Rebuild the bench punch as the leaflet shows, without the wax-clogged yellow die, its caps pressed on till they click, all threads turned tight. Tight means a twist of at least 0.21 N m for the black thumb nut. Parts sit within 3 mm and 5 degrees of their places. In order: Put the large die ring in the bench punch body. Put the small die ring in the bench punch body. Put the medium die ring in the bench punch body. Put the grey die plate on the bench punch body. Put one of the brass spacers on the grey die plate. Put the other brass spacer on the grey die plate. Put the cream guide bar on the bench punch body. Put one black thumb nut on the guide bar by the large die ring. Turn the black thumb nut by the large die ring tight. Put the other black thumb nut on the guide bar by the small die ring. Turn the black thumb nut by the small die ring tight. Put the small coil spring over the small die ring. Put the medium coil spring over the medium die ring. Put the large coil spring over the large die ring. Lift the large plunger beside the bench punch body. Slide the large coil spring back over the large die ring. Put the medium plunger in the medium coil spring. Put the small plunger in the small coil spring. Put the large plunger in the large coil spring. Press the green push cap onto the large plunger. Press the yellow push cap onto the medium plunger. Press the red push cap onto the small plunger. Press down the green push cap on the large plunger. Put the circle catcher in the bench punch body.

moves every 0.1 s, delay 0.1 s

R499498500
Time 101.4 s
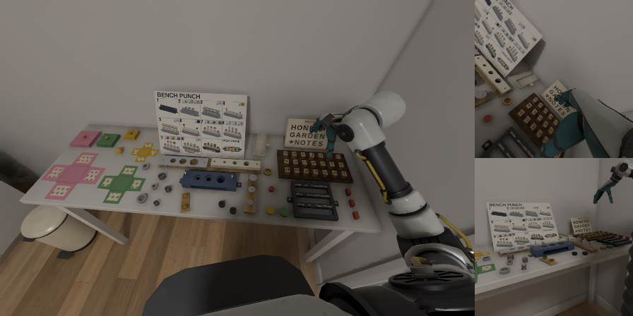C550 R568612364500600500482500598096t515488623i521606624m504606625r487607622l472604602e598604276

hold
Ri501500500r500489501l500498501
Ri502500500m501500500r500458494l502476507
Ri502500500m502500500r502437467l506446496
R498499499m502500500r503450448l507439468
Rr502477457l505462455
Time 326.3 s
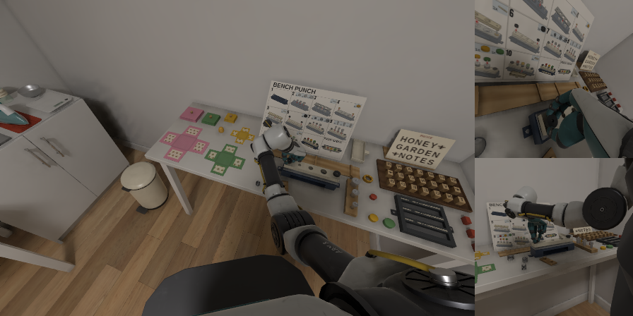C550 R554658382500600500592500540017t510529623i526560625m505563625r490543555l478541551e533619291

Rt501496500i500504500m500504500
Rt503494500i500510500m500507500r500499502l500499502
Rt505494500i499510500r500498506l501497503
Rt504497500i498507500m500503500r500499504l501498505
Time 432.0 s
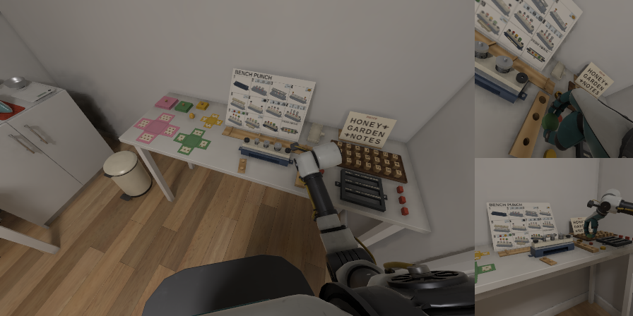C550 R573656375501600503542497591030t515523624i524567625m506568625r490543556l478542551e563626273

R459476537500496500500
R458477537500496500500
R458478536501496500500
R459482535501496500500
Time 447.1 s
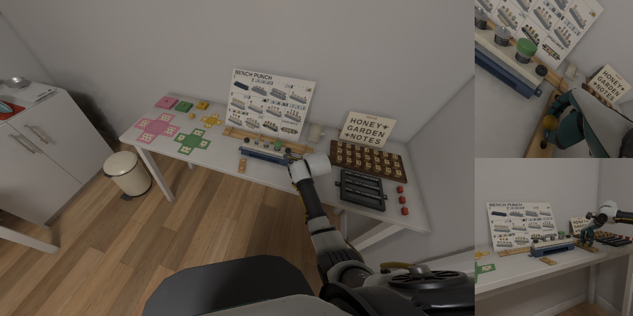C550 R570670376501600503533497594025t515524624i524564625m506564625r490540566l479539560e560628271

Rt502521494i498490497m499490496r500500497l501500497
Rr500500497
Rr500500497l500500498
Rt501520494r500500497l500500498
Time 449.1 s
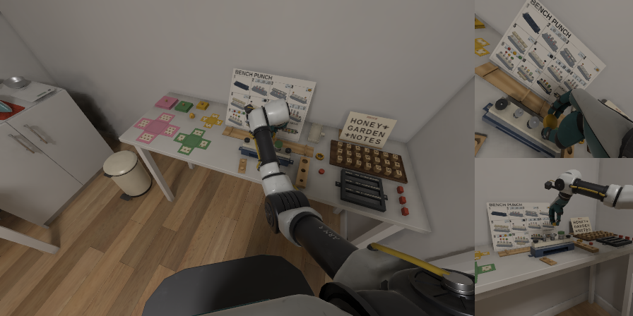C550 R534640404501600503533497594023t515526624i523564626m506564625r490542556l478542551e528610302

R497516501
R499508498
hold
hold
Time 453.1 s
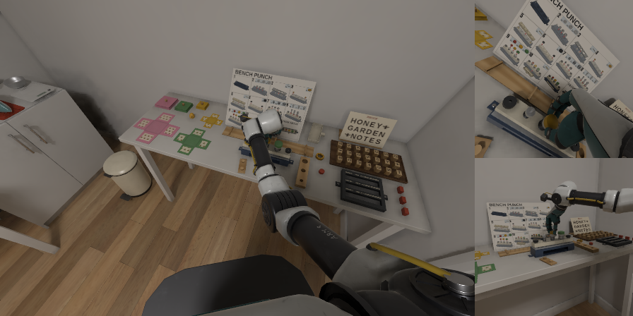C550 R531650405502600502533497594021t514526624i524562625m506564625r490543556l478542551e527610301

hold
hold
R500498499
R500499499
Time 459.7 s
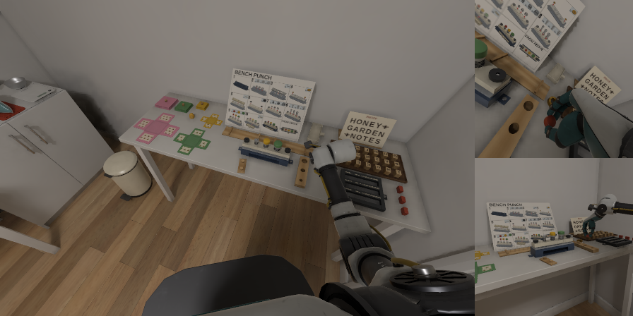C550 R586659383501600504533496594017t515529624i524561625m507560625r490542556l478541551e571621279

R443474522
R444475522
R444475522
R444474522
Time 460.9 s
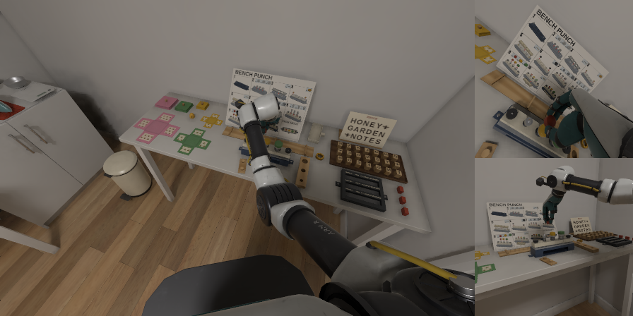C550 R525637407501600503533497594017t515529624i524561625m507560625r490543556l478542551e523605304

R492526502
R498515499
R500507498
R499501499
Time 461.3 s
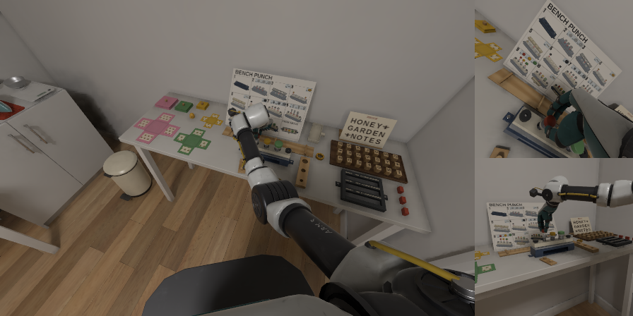C550 R520647409501600503533496594017t515529624i524561625m507560625r490543556l478542551e521605304

hold
hold
hold
R501500499
R502502499499500500500
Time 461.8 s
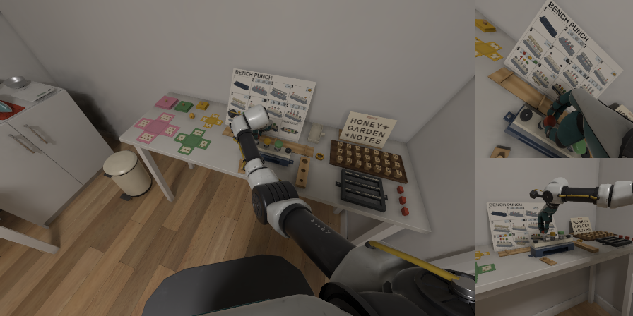C550 R520648409501600504533496594017t515529624i524561625m507560625r490543556l478542551e521605304

R502503499
R500502499
R499502499
R499502498
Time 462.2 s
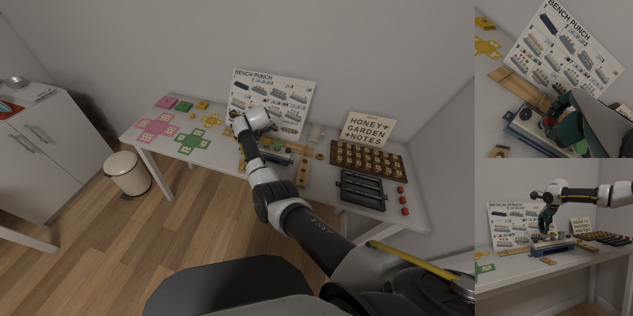C550 R521649409501600503533497594017t515529624i524561625m507560625r490543556l478542551e521604305

R499501498
R499501499
hold
hold
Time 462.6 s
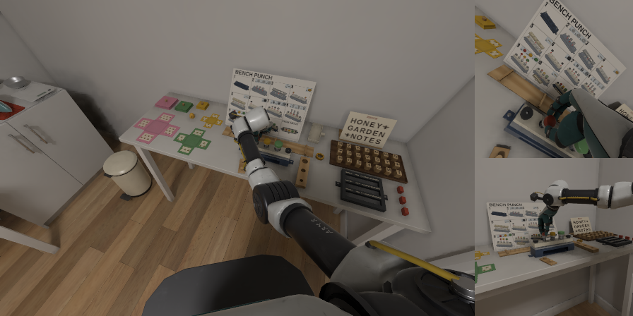C550 R521650409501600503533497594017t515529624i524561625m507560625r490543556l478542551e521605305

R500498499t501518495
hold
hold
R499502498t503529489i497486494m499485493r500500501
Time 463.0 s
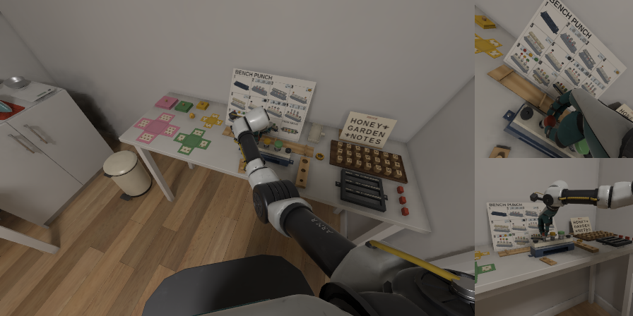C550 R521651409501600503533497594017t515529624i524561625m507560625r490543556l478542551e521604305

R499506498t505538483i496481492m498480490
R499509498t505539482
R499511498t505540481i496480492m497479489r500500499
Rt506541480
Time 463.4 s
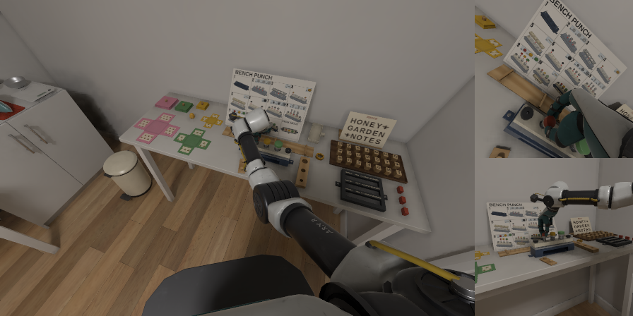C550 R521652410501600503533496594016t515528624i524559625m511560625r490543557l478542551e521605305

hold
R501504497
R501499497t508539481i497480491m502481490
R501495498
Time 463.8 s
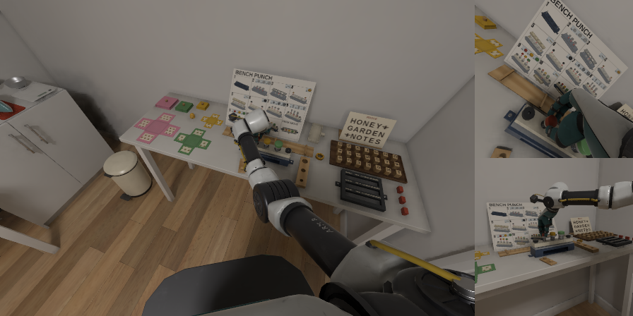C550 R521652410501600504533496594014t513530624i523560625m503558625r490543556l478542551e522604306

R500492498
Rt503539482i499477490m503484492
hold
Rt500538481m504488493
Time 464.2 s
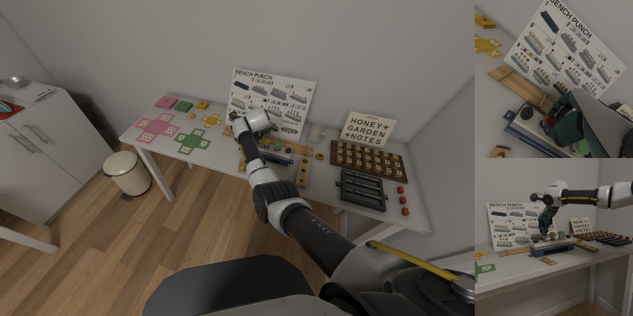C550 R521651409501600503533497594012t519531624i523562626m501555624r490543556l478542551e521605305

R499497499t502535483
Rm504487493
Rt506529486
hold
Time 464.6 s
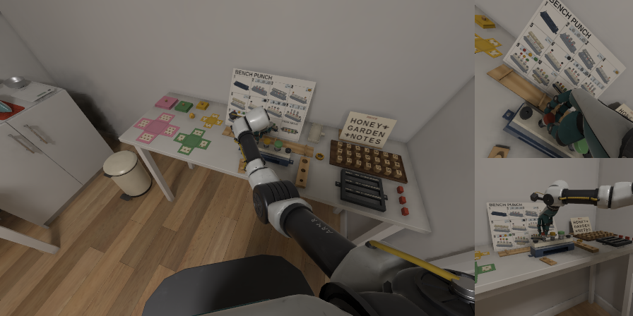C550 R521650409501600503533497594008t513536623i533561625m505557625r490543556l478542551e521605305

Rt505531484i486474488m498483491
hold
Rt506532484i487472487
Rt505530486i491472487m501488493
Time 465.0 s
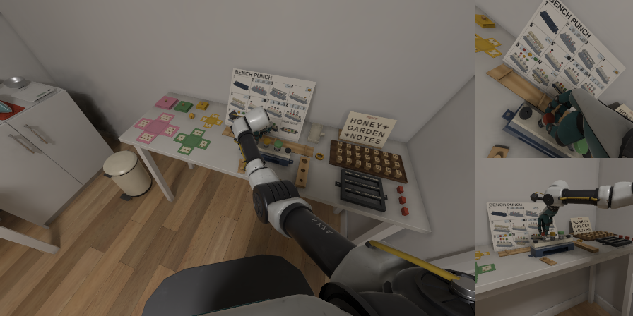C550 R521650409502600503533497594010t515534623i528564626m504555624r490543556l478542551e521605305

Rt504524490i492474489m502492496
Rt502522491i493474489m501494497
Rt499523491m501500500
Rt496524490i501473489m501506503
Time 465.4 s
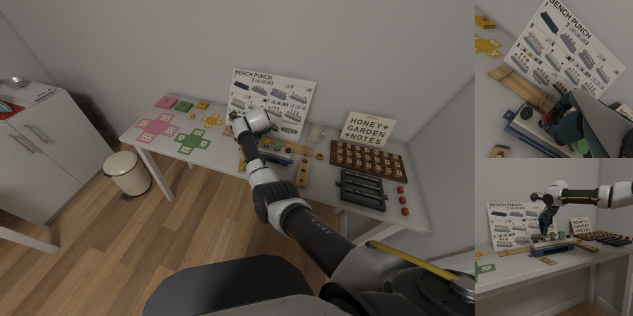C550 R521650409501600503533497594008t521533623i519566626m505548621r490543556l478542551e521605305

hold
Rt507524490i488475488m500501501
Rt508527488i488472486m500499500
Rt509528487i491470485
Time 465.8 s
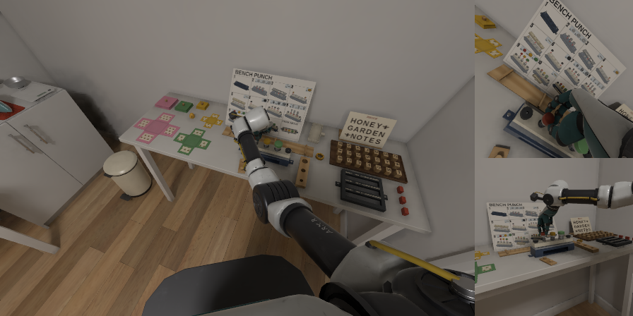C550 R521650409501600503533497594006t512536622i528563626m506550621r490543556l478542551e521605305

Rt507523490i495472487m501505503
Rt507522491i494473488m501506504
Rt508522491
R499500499i491473487
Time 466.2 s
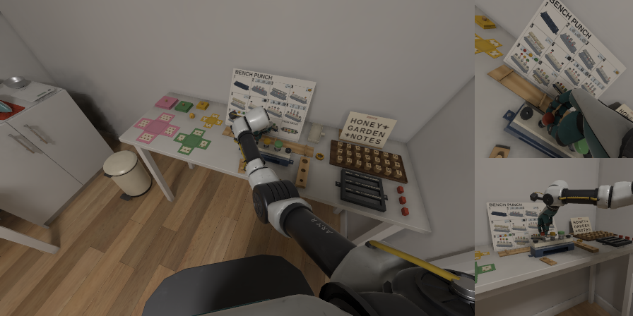C550 R521650409501600503533497594006t512535623i529563626m506550622r490543556l478542551e521605305

R499501499t506515495i492481492m500502501
Rt501504499i499495499m500501500
Rt499499500i503500500m500502500
Rt499497500i502502500m500505501
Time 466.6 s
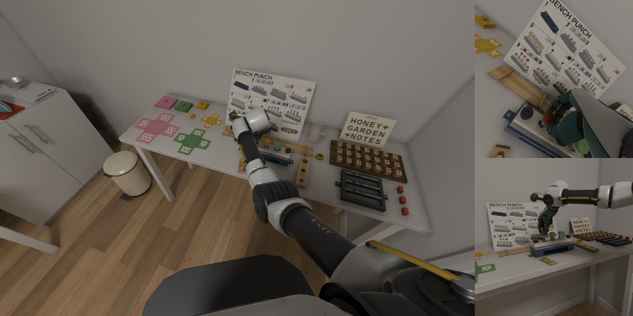C550 R521651409501600503533497594007t513534623i527565626m506549622r490543556l478542551e521605305

Rt500494500i501505499m501511501r500499501l500500501
Rt501489501i499507499m501520503r500498504l500499504
R499497499t502491501i496505499m501521503l500499503
R499491499499500500500t502493501i496504500m500516502r500499507l501498505
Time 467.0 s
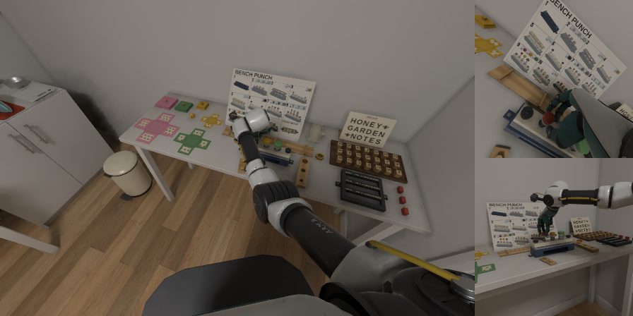C550 R521651409501600503533497594022t513528623i529569626m506560623r490542557l478541552e521605305

R499485499i497501500m500505501r500499505l500499503
R498481500498500501500r500499504l500500503
R498483499i499500500r500500502l500500502
R499489499r500500502
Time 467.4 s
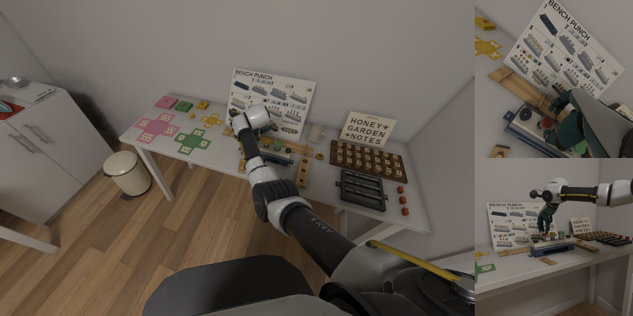C550 R520647409500600501533499594037t514521624i525573625m507574625r490540564l478540557e521604306

Rl501500501
Rl501500501
hold
hold
Rl500499501
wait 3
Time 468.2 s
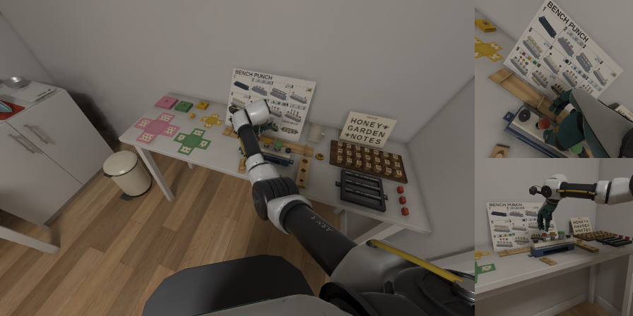C550 R520645409500600500533500594037t515521624i524573625m507573625r490540566l479539560e521603306

Rt500495501i499506501m499493497
Rt500484502i496518502m498479484
Rt500474500i495527499m499474468
Rt501473498i495525497m501481460
Rt501482497i495515496m501492468
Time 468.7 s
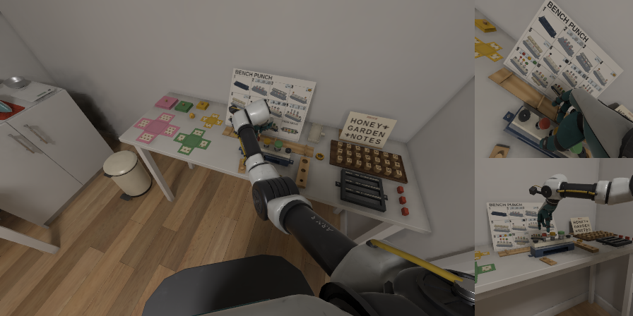C550 R520645409500600500533500594056t514501626i520595626m505548600r490540566l479539560e521603306

Ri496506498m501498486
Rm500499493
hold
hold
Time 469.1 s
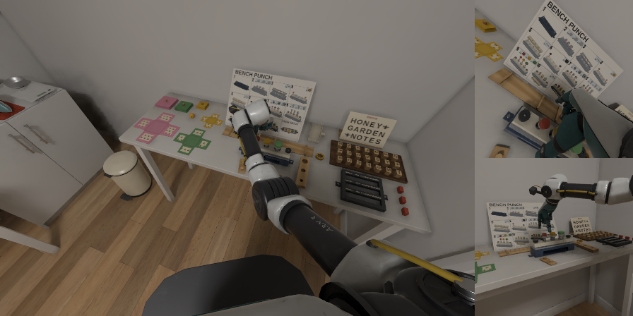C550 R520645409500600500533500594070t515488623i515603624m506544576r490540566l479539560e521603306

hold
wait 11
R509500497500500501500t500515501i500489501
R520502495501501502500t500516501i500488501
R537505491501503503500t500514500i500487500
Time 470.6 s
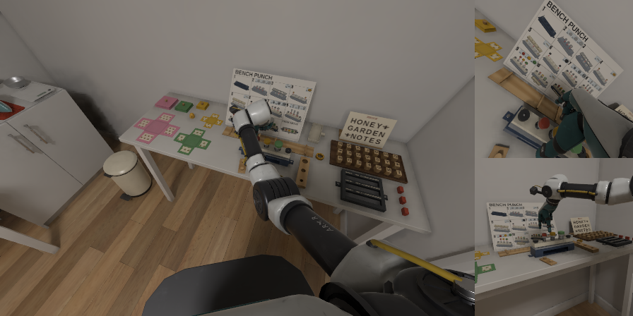C550 R522645409499600500533500594059t515496624i515597626m506544575r490540566l479539560e522603306

R547507488502504504500t500512500i500490500
R555508487503504505500t500514500i500488500
R556509486503504506500t500514500i500488500
R557509486503505506500t500511500i500489500
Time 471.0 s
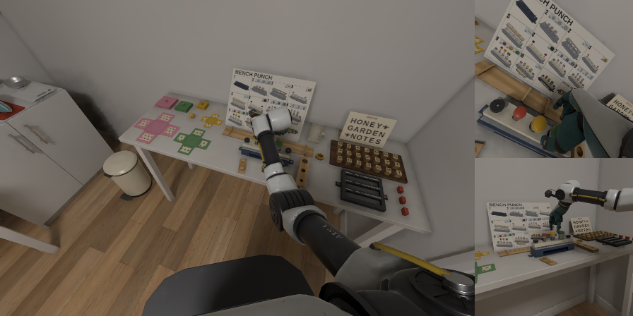C550 R539649406494600503538499593034t515513624i515582626m506544575r490540566l479539560e532610302

R556509486503505505500t500501500i500497500
R560514485502505504500t493506499i500496499m500500498r500500499l500501499
R564517485501504504500t487511499i500495499m500500497r500500498l500501498
R560513488503504505500t496510499i501492499r500500497
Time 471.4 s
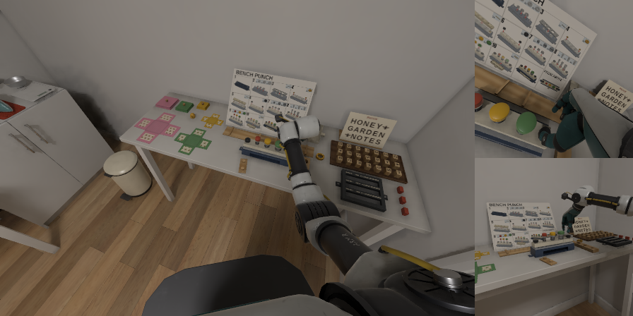C550 R561653401487599507544500590026t518518624i515574625m506544573r490540565l478539559e549616297

R556508488503504505500t499509499i501492499m500500498l501500498
R554508486503504505500t499501500i500498500m500500502r500500502l501499502
R554507485503505505500t500515496i501485496m500500501r500500501l501500500
R555508486503505505500t499496501i499503501m500500503r500500502l500500502
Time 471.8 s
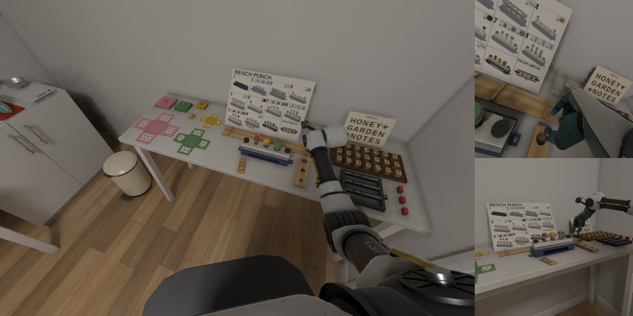C550 R581657397480597511548500588014t516526623i516567624m506543572r490540565l479539558e565616291

R553508487503504505500i499506502
R544506490502503504500
R530504492502503502500
R515500496501502501500
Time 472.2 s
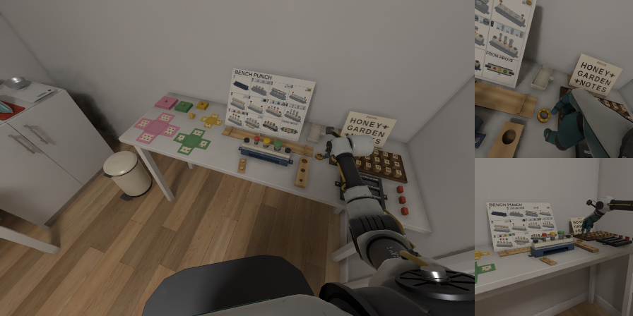C550 R600660393475596515553501585019t515523624i515570626m506543574r490540566l479539559e578613287

hold
hold
hold
hold
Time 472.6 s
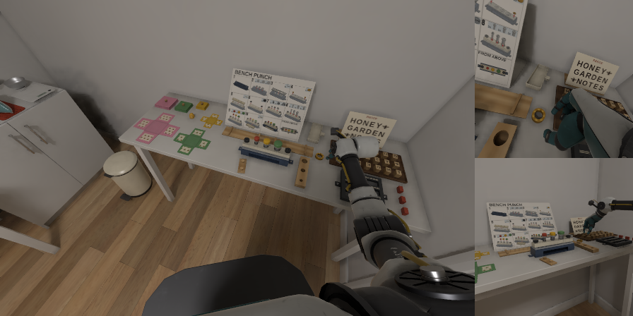C550 R603661393474595516554500584020t514522624i515570626m506543574r490540566l479539560e581612286

B503497503
B510489510
B521478520
B531468530
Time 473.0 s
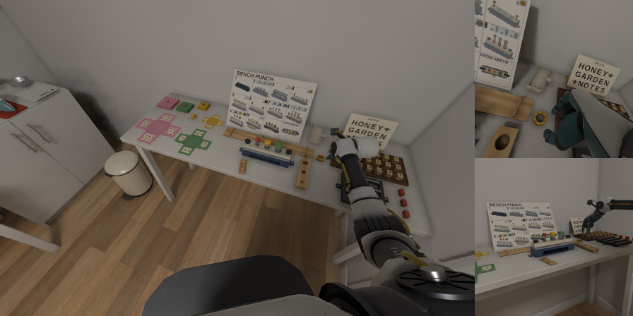C550 R603659394475595517554500584020t514522624i515570626m506543574r490540566l479539560e582612287

B538461536
R500502504 B542458540
B540459538
B535465533
